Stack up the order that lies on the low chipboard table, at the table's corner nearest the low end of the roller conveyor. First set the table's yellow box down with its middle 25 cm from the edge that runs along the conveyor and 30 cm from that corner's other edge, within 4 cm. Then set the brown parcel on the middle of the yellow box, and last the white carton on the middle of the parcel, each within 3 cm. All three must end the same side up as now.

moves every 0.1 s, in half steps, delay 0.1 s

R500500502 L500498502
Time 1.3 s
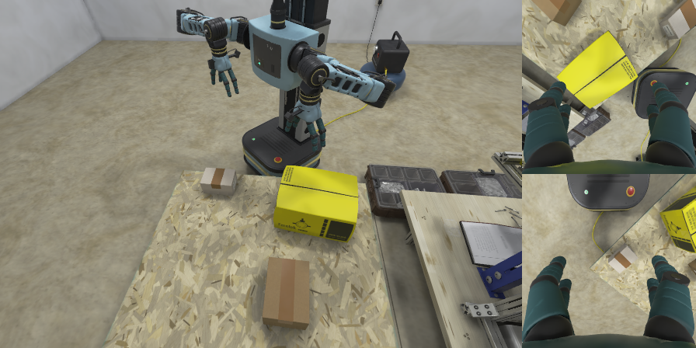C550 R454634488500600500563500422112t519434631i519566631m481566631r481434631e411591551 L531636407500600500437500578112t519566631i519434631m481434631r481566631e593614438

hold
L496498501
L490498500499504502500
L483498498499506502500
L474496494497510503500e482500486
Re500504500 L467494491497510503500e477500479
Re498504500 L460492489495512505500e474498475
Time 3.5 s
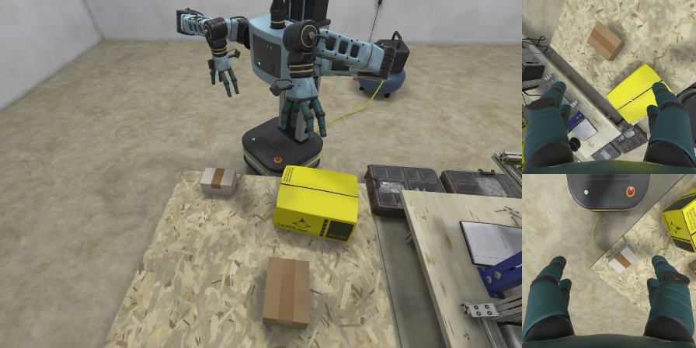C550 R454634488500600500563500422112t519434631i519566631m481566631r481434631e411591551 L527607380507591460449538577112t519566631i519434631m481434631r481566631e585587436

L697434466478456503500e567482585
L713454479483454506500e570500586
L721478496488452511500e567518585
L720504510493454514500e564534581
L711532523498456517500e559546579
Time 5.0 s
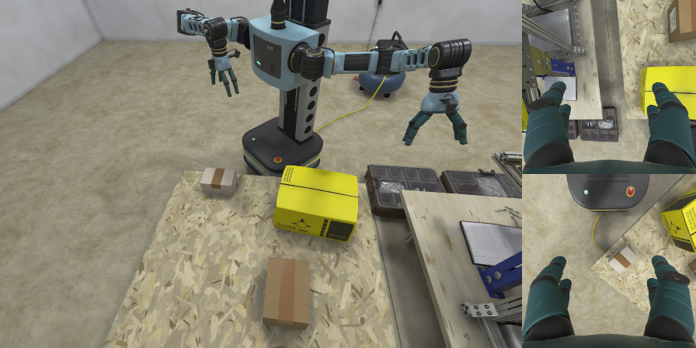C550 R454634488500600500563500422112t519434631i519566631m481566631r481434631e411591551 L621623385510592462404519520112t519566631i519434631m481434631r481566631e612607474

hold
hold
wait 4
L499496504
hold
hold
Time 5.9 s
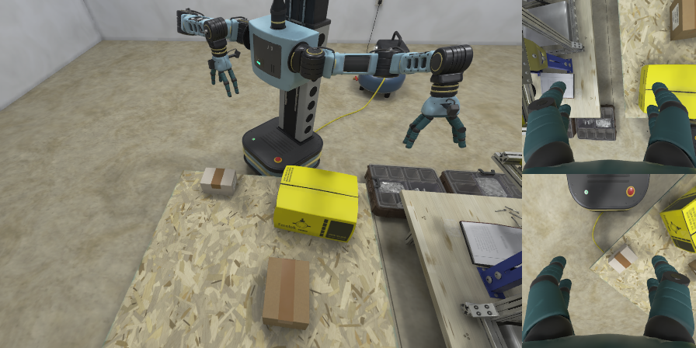C550 R454634488500600500563500422112t519434631i519566631m481566631r481434631e411591551 L623626386510593464403518519112t519566631i519434631m481434631r481566631e612608475

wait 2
Lt500503499i500497499m500497499r500503499
Lt500511495i500489495m500489495r500511495
Lt500521488i500479488m500479488r500521488
Lt500523484i500476484m500476484r500524484
Lt500517487i500481486m500481486r500519486
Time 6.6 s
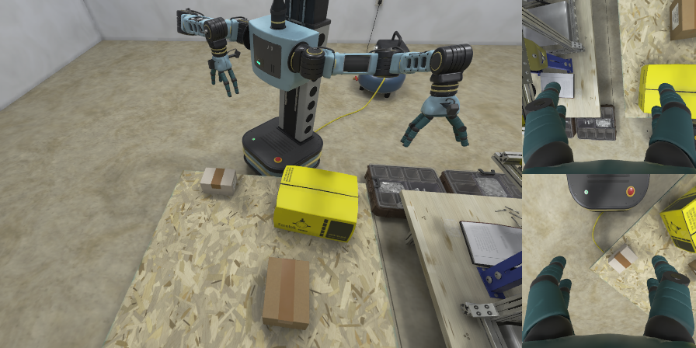C550 R454634488500600500562500422112t519434631i519566631m481566631r481434631e411591551 L623626386510593463403518519112t519577626i519424627m481424627r481576627e612608475

hold
hold
hold
R504498493494498501500
R512496483487494505500
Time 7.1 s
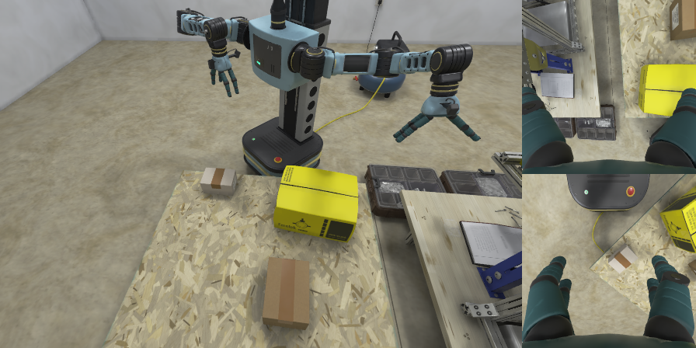C550 R454634488500600500562500422112t519434631i519566631m481566631r481434631e411591551 L623626386510593463403518519112t519594613i519405613m481405613r481595613e612608475

R523496466476488510500
R530496454468484512500
R536496442462482513500e512486483
R537494438458480514500
R538494436456476514500
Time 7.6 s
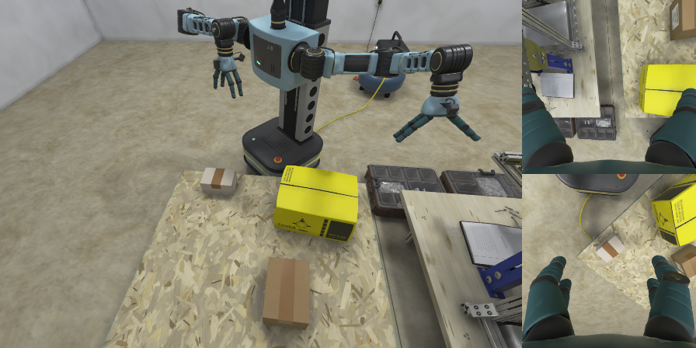C550 R459633479494598482569491428112t519434631i519566631m481566631r481434631e413590548 L623626386510593463403518519112t519594613i519405613m481405613r481595613e612608475

R540494435454474513500
R540494435454474513500
R538494436453472511500
R538494436455472510500
R539496438455470509500
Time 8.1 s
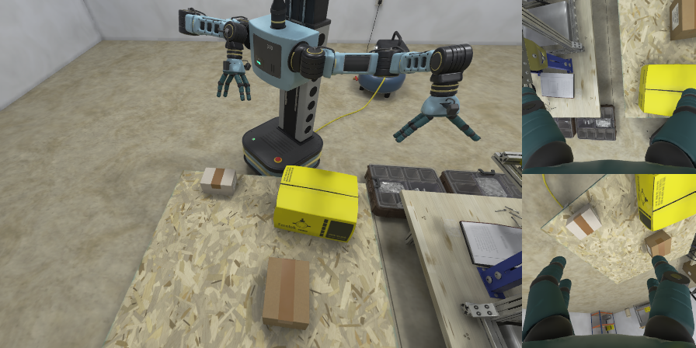C550 R467632465491587452582479447112t519434631i519566631m481566631r481434631e415589544 L623626386510593463403518519112t519594613i519405613m481405613r481595613e613608475

R537496438457470508500
R537496438457468508500
R537496438457468508500e501520487
R537496438457468508500e501524487
R535496438456466506500e501528487
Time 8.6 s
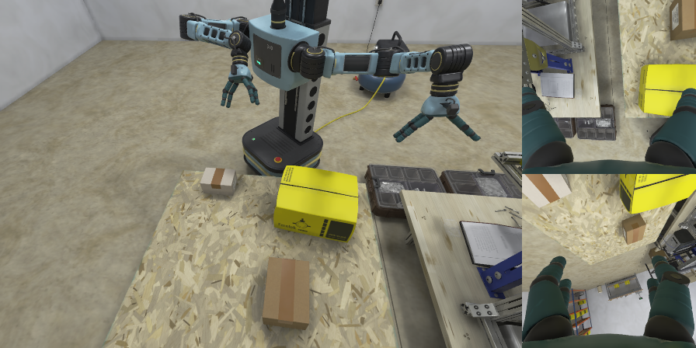C550 R474631451499569428592472472112t519434631i519566631m481566631r481434631e416593541 L623626386510593463403518519112t519594613i519405613m481405613r481595613e613608475

R535496438458466506500
R532496437458466506500
R532498437458466506500
R532498437458466506500
R533498439458464506500
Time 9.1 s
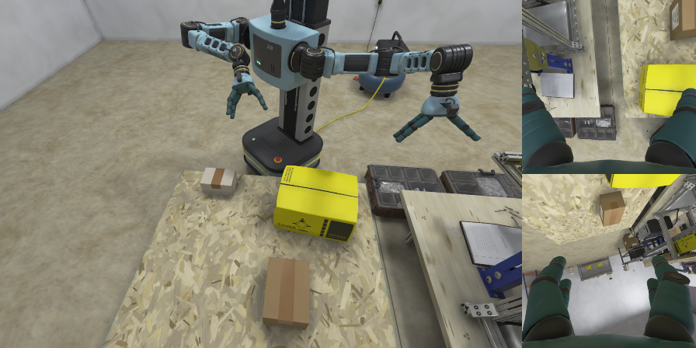C550 R482630438515547413596473502112t519434631i519566631m481566631r481434631e417600538 L623626386510593463403518519112t519594613i519405613m481405613r481595613e613608475

R533498439461464507500
R533498439461464507500
R531496439462466505500
R528498444464468504500
R522498454470472503500
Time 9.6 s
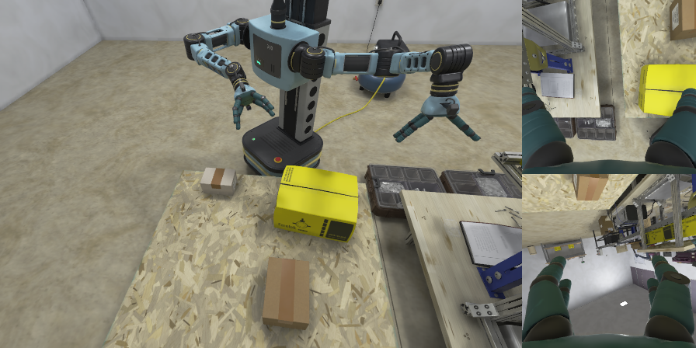C550 R489629424536524410593481532112t519434631i519566631m481566631r481434631e419610533 L623626386510593463403518519112t519594613i519405613m481405613r481595613e613608475

R517498465476478504500
R510498481
R504498491492494502500
R501498498
hold
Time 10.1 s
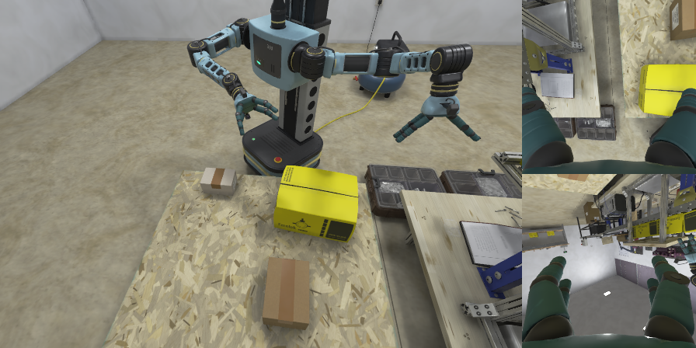C550 R492629419546514412588488545112t519434631i519566631m481566631r481434631e423617530 L623626386510593463403518519112t519594613i519405613m481405613r481595613e613608475

hold
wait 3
R501498506
hold
hold
hold
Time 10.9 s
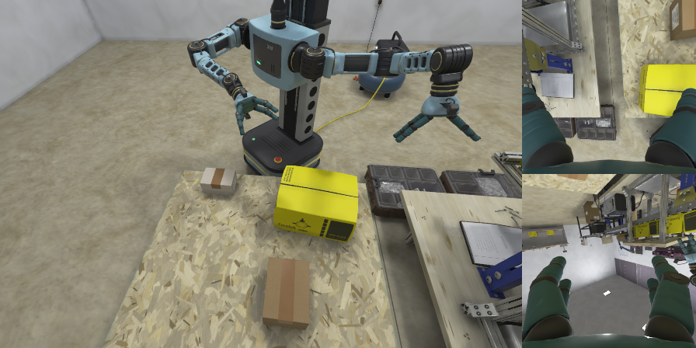C550 R492629419546514412588488545112t519434631i519566631m481566631r481434631e423617530 L623626386510593463403518519112t519594613i519405613m481405613r481595613e613608475

hold
R499500502 L500500502
R499506502e500506500 L500506502e499510496
R500514502e501516498 L500514502e500520498
R500526502e501526498 L500526502e500532498
R500536502e501536498 L500536502e500540498
R500546502e500546500 L500546502e500548498
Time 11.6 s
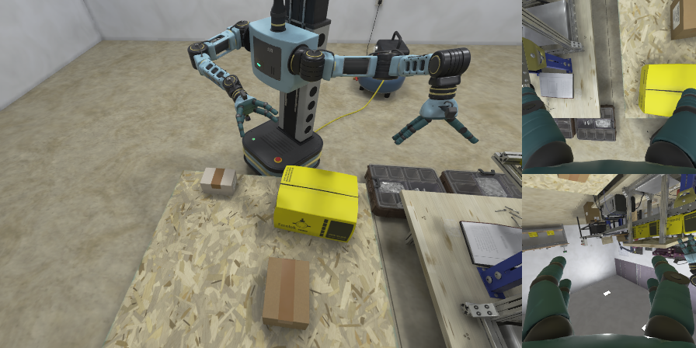C550 R492632419546514412589488545112t519434631i519566631m481566631r481434631e423619530 L623629386510593463403518519112t519594613i519405613m481405613r481595613e612610475

R500556502e500558500 L500556502e500558498
R500564502e502566500 L500564502e500566500
R500570502e502572500 L500570502e501566504
R500568502e502570500 L499568502e501564504
R500564502e502564500 L499562502e500562502
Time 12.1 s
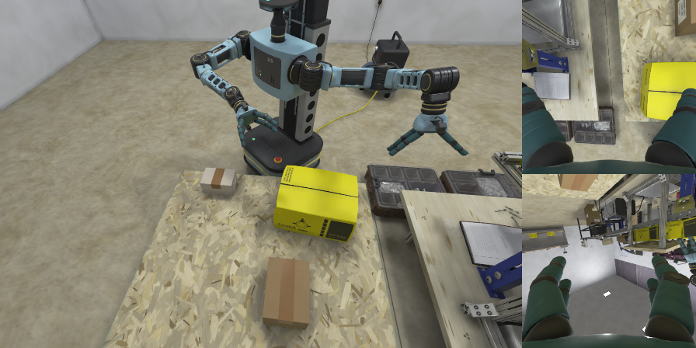C550 R492644419546514412589488545112t519434631i519566631m481566631r481434631e423631530 L623641386510593463403518519112t519594613i519405613m481405613r481595613e613622475

R500556502e502556500 L499554502e500556498
R500548502e500546500 L500548502e500548498
R500548502e501548498 L500548502e500550500
R500552502e500552498 L500552502e500554500
R500556502e500556500 L500556502e500558498
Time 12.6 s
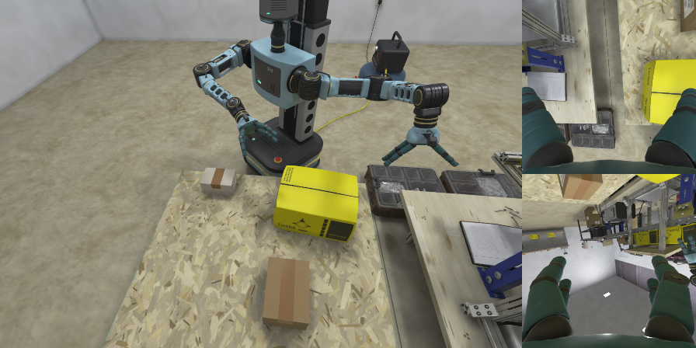C550 R492656419546514412589488545112t519434631i519566631m481566631r481434631e423643530 L623653386510593463403518519112t519594613i519405613m481405613r481595613e613633475

R500554502e500556500 L500556502e500558500
R500556502e500558500 L500556502e500558500
R500556502e502560500 L500556502e500558500
R500550502e500552500 L500548502e500552500
R500550502e500550500 L500550502e500554500
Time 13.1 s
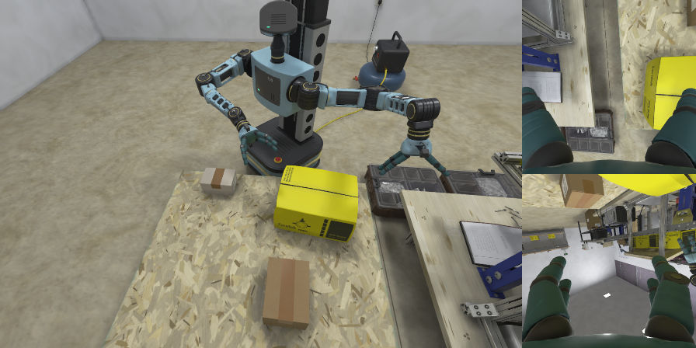C550 R492667419546514412589488545112t519434631i519566631m481566631r481434631e423654530 L623664386510593463403518519112t519594613i519405613m481405613r481595613e613645476

R500550502e500550498 L500548502e500552498
R499556502e500556500 L500556502e500558500
R499554502e500556500 L500554502e500556500
R500554502e500554500 L500556502e500556500
R500554502e501554498 L500554502e500558500
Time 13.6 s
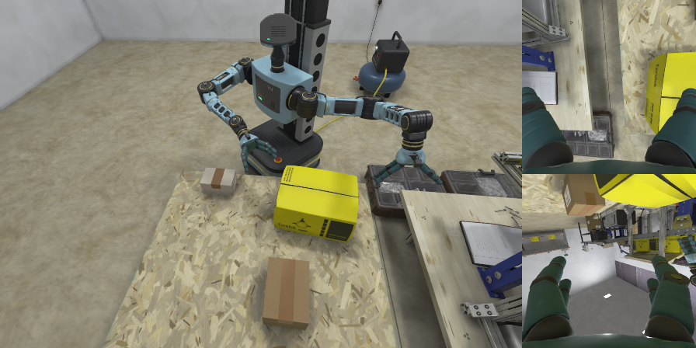C550 R492678419546514412589488545112t519434631i519566631m481566631r481434631e423665530 L623675386510593463403518519112t519594613i519405613m481405613r481595613e613656475

R500556502e501556498 L500556502e500558500
R500556500e500558500 L500556502e500558498
R500558500e502560500 L499558502e500560498
R500550502e500552500 L500550502e500554498
R500552502e500552500 L500550502e500554498
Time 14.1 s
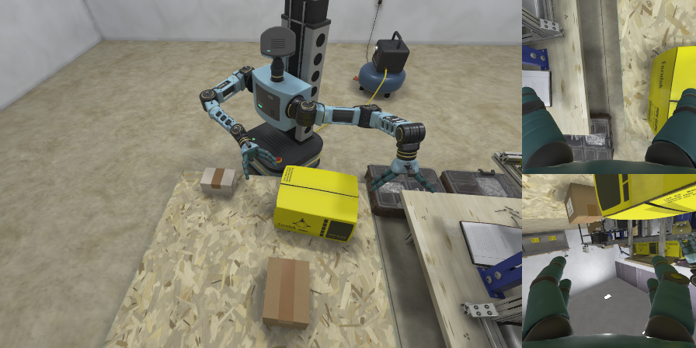C550 R492690419546514412589488545112t519434631i519566631m481566631r481434631e423677530 L623687386510593463403518519112t519594613i519405613m481405613r481595613e613667476

R500552502e500554500 L500552502e500556498
R500552502e500554498 L498552500e500556498
R500546502e500548498 L498546500e499554496
R500536502e500538498 L500534502e499544496
R500526500 L500524502e500530498
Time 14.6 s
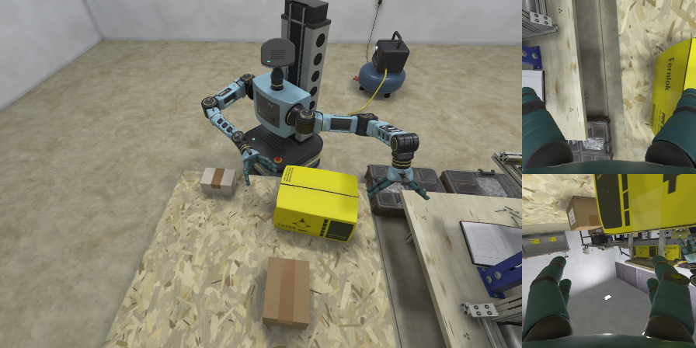C550 R492700419546514412589488545112t519434631i519566631m481566631r481434631e423688530 L623697386510593464403518519112t519594613i519405613m481405613r481595613e613678475

Le500520498
hold
hold
hold
R501512494 L494512493
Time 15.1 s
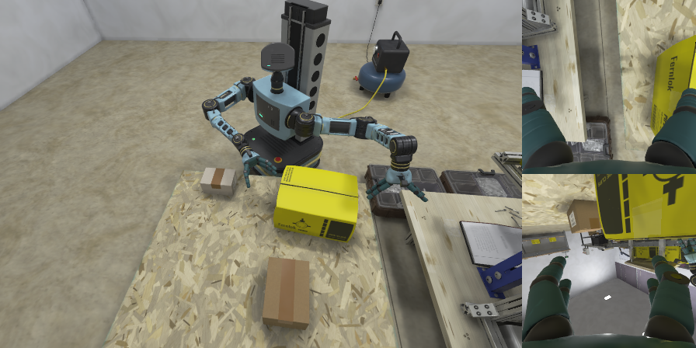C550 R492703419546514412589488545112t519434631i519566631m481566631r481434631e423691530 L623700387510593463403518519112t519594613i519405613m481405613r481595613e612683475

R503528485 L490528484500502500500
R504550483 L487550480
R505566485 L489566486
R504574493 L492574494
R505574497 L494574499
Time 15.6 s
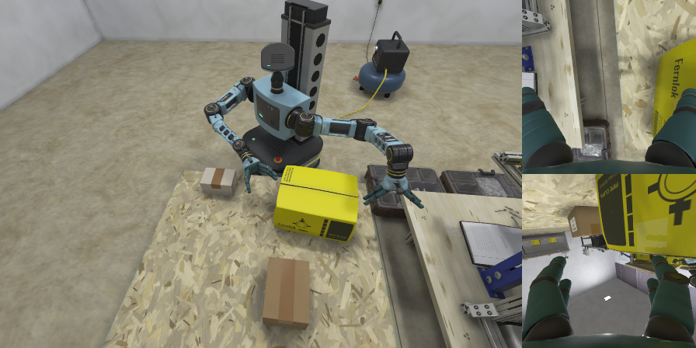C550 R493711416546514412588488545112t519434631i519566631m481566631r481434631e425696528 L621708384510593464404518520112t519594613i519405613m481405613r481595613e612685474

R506568499 L492568502
R510560498 L491558504
R514548497 L483546508
R519534495 L478532509
R523520495 L474520510
